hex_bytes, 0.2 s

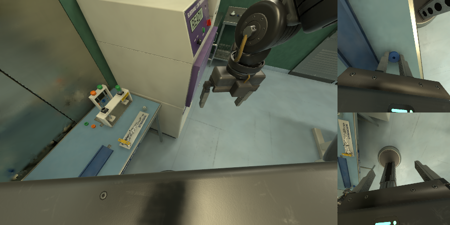R 168 287 229, 0 100 0, 100 0 6, 110. L -472 728 -193, 6 100 4, 58 0 -81, 28. Camera 1624, 0 83 55, 100 0 0

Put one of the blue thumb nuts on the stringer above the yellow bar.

8008008008008008000007FD8007A8800800800FF0
